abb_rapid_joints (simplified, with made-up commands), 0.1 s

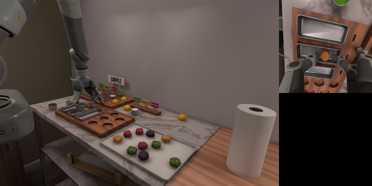R joints -7 30 28 122 -37 37 27, 452 238 45, 4 1 -100, 94 33 4, 33, tips 0 -29 176, 30 100 175, 0 27 178, -30 98 175. Torso joints 692. Base. Camera 85 -621 392, 63 73 -28, 76 -65 3
MoveAbsJ [-7.0,30.2,28.2,122.0,-37.5,36.6,27.0], v10, fine, tool0;
g_MoveTo 33.5;
Set_thumb [0.0,-29.5,175.7];
Set_index [30.3,99.6,174.8];
Set_middle [0.0,27.3,178.0];
Set_ring [-30.3,98.3,175.4];
Set_torso [692.3];
Set_base [0.0,0.0,0.0];

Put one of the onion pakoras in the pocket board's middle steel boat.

MoveAbsJ [-10.0,27.2,25.0,126.6,-39.6,28.1,34.2], v200, fine, tool0;
g_MoveTo 35.5;
Set_thumb [0.0,-29.9,175.7];
Set_index [30.3,105.5,171.3];
Set_middle [0.0,28.5,178.0];
Set_ring [-30.3,104.8,171.5];
Set_base [0.2,0.0,0.0];
